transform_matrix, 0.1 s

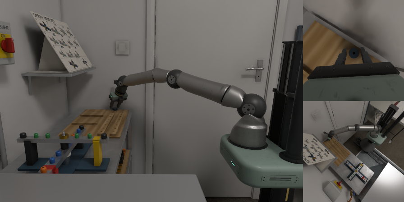R 715 -522 37, 35 -45 -82, -79 -61 -1, 43. Base. Camera 478 889 403, -1 -97 -23, -100 1 1
matrix: 0.496 -0.794 0.352 0.715 -0.654 -0.608 -0.450 -0.522 0.571 -0.007 -0.821 0.037; gripper: 0.043
base: 0.000 0.000 0.000

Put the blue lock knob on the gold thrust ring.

matrix: 0.496 -0.793 0.353 0.715 -0.653 -0.609 -0.450 -0.522 0.572 -0.007 -0.820 0.029
